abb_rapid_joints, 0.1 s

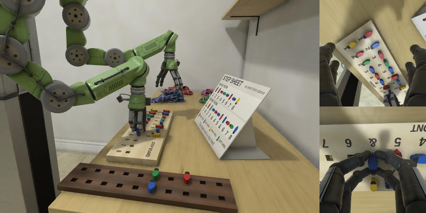R joints -34 -19 49 82 120 147 74, 376 -3 61, -1 -1 -100, 16 99 -1, 3, tips 19 -9 146, 18 10 146, -18 11 146, -18 -11 146. L joints 15 -4 78 41 115 154 -123, 520 313 188, 0 0 -100, 73 -68 0, 126, tips 18 74 147, 18 -74 147, -18 -74 147, -18 74 147. Torso joints 715. Base. Camera 457 -802 379, 1 96 -27, 100 -1 1
T_ROB_R: MoveAbsJ [-33.6,-19.5,48.6,82.4,120.4,146.9,73.7], vmax, fine, tool0;
T_ROB_R: g_MoveTo 3.1;
T_ROB_R: Set_thumb [18.8,-8.8,146.1];
T_ROB_R: Set_index [18.4,10.3,146.0];
T_ROB_R: Set_middle [-18.4,11.2,146.5];
T_ROB_R: Set_ring [-18.4,-10.9,146.3];
T_ROB_L: MoveAbsJ [14.7,-3.8,78.2,40.8,115.1,153.9,-122.9], vmax, fine, tool0;
T_ROB_L: g_MoveTo 126.1;
T_ROB_L: Set_thumb [18.4,74.0,146.6];
T_ROB_L: Set_index [18.4,-74.1,146.5];
T_ROB_L: Set_middle [-18.4,-74.1,146.5];
T_ROB_L: Set_ring [-18.4,74.1,146.5];
Set_torso [715.5];
Set_base [0.0,0.0,0.0];

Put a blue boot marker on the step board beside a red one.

T_ROB_R: MoveAbsJ [-33.7,-19.3,47.9,83.1,121.1,146.3,74.7], vmax, fine, tool0;
T_ROB_R: g_MoveTo 0.0;
T_ROB_R: Set_thumb [18.4,0.2,142.2];
T_ROB_R: Set_index [18.4,-3.1,140.1];
T_ROB_R: Set_middle [-18.4,-5.1,139.1];
T_ROB_R: Set_ring [-18.4,4.6,139.3];
T_ROB_L: MoveAbsJ [14.7,-3.9,78.3,40.9,115.1,153.9,-122.9], vmax, fine, tool0;
